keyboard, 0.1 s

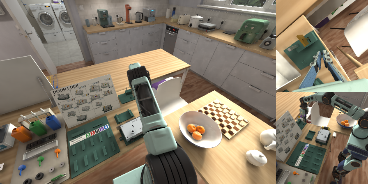R -30 728 733, -1 100 -1, 99 1 15, 9. Base. Camera 771, 0 69 73, 100 0 0

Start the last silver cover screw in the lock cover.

> d1 r8 x9
